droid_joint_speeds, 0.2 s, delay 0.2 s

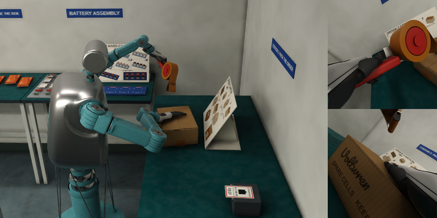R joints 76 16 -92 110 1 -80 85, 531 50 47, 42 13 -90, 86 24 44, 29, tips 53 104 74, 26 143 97, 4 153 102. L joints 96 71 -57 94 88 -79 23, 554 388 264, -2 -23 -97, -100 6 0, 0, tips 64 -96 79, 22 -44 78, 5 -43 69. Torso joints 221. Base. Camera 73 -1706 1066, 21 87 -45, 97 -24 -1

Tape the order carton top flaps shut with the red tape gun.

[0.00, 0.00, 0.00, 0.00, 0.00, 0.00, 0.00, 0.85, 0.000, 0.000, 0.000, 0.000, 0.000, 0.000, 0.000, 0.000, 0.000, 0.03, -0.08, 0.03, 0.12, -0.35, 0.29, -0.85, 1.00, 0.000, 0.000, 0.000, 0.000, 0.003, -0.005, 0.004, 0.002, -0.006, 0.000, 0.000, 0.000, 0.00]
